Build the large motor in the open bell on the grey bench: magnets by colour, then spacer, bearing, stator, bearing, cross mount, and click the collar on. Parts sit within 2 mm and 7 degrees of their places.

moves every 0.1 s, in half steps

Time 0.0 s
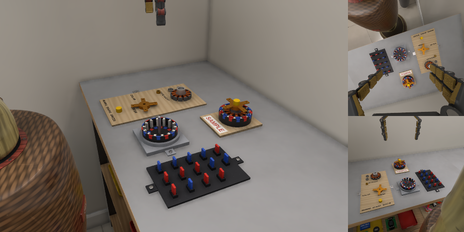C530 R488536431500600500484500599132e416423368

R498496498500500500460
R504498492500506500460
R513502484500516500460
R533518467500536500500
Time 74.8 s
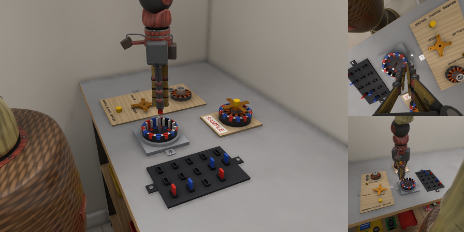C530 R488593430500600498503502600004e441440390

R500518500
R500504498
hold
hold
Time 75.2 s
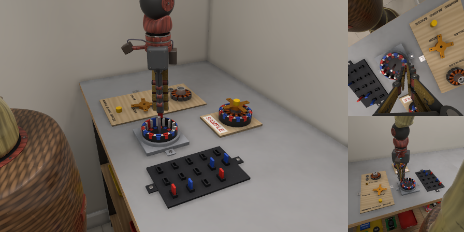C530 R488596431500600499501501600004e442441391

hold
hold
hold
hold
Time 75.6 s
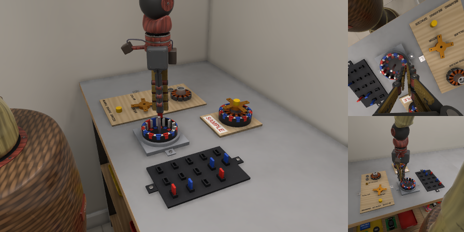C530 R488596431500600498501502600004e442441391

hold
R500498498504500500500
R500502496506500500500
R500508496506500500500
R498510496
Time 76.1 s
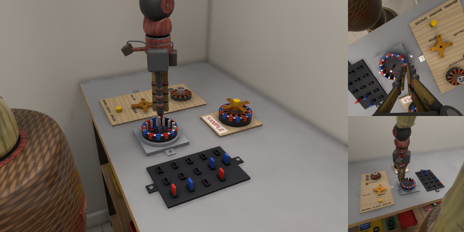C530 R488597430500600501501499600004e443441391

R498506498
hold
hold
R498506498
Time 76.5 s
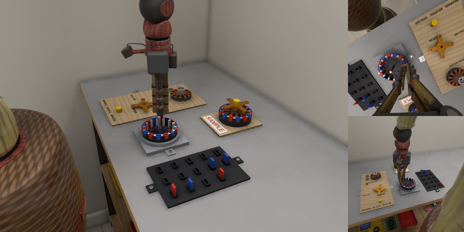C530 R488598431500600502501498600004e443442391

R498512498
R498514498
R500512498500500500510
R500508498500500500508
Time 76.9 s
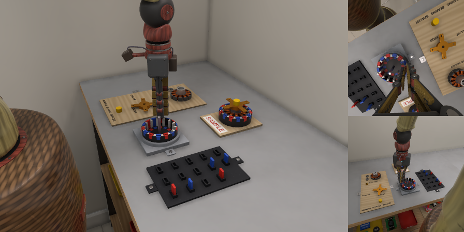C530 R488600431500600502501498600004e445443392

hold
hold
hold
hold
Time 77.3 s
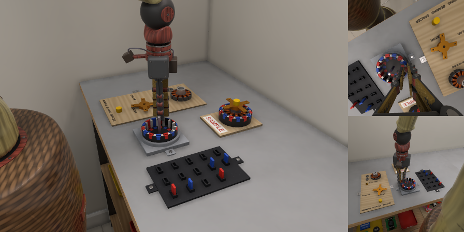C530 R488602431499600501501499600014e445444393

R498494498
R496484498
R496476502
R498478508
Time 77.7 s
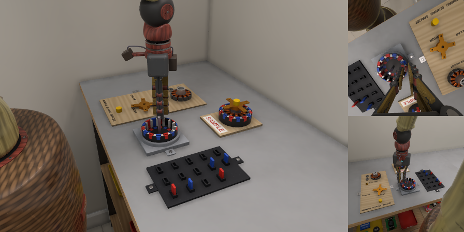C530 R488600431500600502501498600014e444442392

R498488512498500498500
R498502510
R498512506498500500500
R498520500
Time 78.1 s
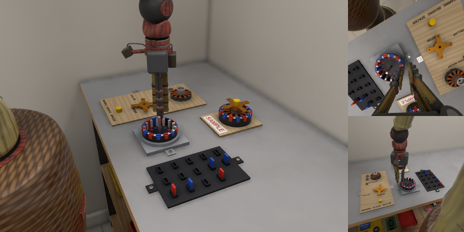C530 R488600433500600500501500600014e444443394

R498520498
R496516496
hold
hold
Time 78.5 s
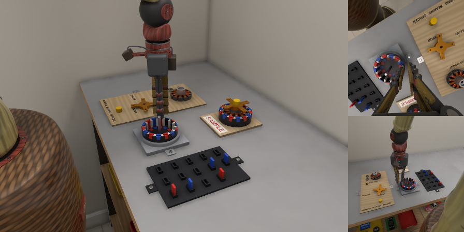C530 R488601433500600500501500600014e445444395

hold
R498490498
R504470492502506500500
R521446467502522500500
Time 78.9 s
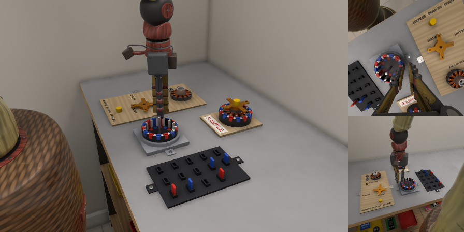C530 R488599433500600500503500600014e444443393

R540436435502542500500
R557454408500558500500
R570480395500570500500
R576496391498574500500
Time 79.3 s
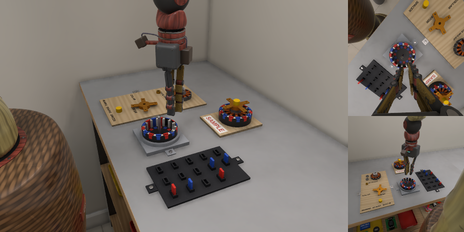C530 R497591419500600501533499594014e444438382

R576498391498576500500
R574502391498574500500
R570510393498572498500
R559530412498560498500
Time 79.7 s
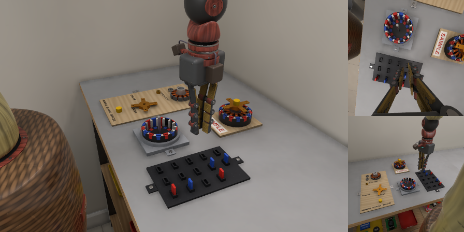C530 R515592395500600501580499560014e452440373

R542552434498546498500
R523554463498526498500
R507542486
R500520498498500498500
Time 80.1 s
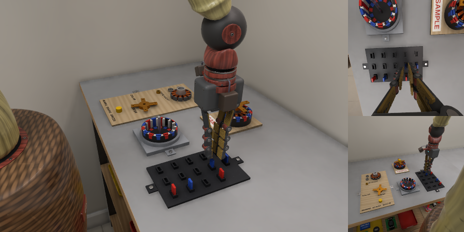C530 R521602386500600501591500541014e461446371

hold
hold
hold
R500510498
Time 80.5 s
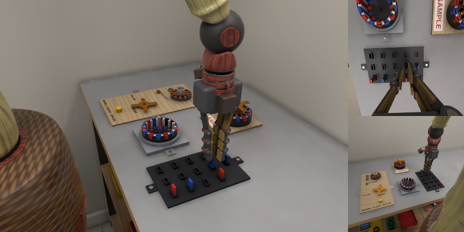C530 R521602386500600500591500542014e462447372

R500518498
R498516498
R498506498500500500486
hold
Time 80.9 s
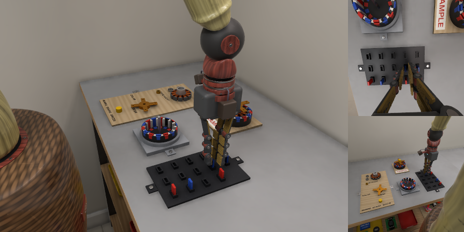C530 R521606386500600500591500542014e464449372

hold
R500496498
hold
hold
